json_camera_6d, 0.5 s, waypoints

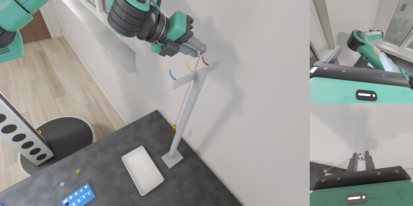R 118 -146 442, 84 20 51, 54 -19 -82, 21. L -355 -605 471, 83 55 -9, -50 66 -56, 110. Camera 756, 8 -65 -76
{"right": {"position": [0.118, -0.146, 0.442], "rotation": [0.069, -0.961, 0.268, 0.543, -0.189, -0.818], "gripper": 0.021}, "left": {"position": [-0.355, -0.605, 0.471], "rotation": [0.245, -0.510, -0.824, -0.495, 0.665, -0.559], "gripper": 0.110}}

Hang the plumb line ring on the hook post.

{"right": {"position": [0.127, -0.135, 0.448], "rotation": [0.069, -0.961, 0.267, 0.542, -0.189, -0.819], "gripper": 0.000}, "left": {"position": [-0.356, -0.605, 0.471], "rotation": [0.243, -0.511, -0.825, -0.495, 0.666, -0.558], "gripper": 0.110}}
